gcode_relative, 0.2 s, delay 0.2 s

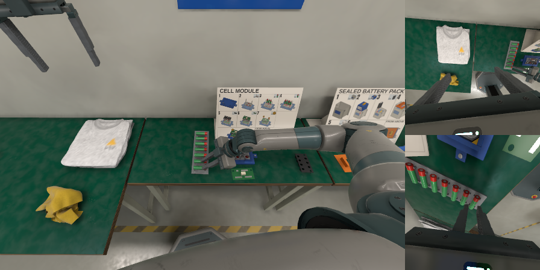R 463 -101 860, 18 55 -82, -98 3 -20, 24. L 637 258 1300, 0 0 -100, 0 -100 0, 128. Base. Camera 129 -17 1533, 59 -13 -79, -22 -98 0

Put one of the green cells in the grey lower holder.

T1 G91 G1 X-0.1 Y0.8 Z-0.7 A0.1 B0.6 C-1.7 S24.2
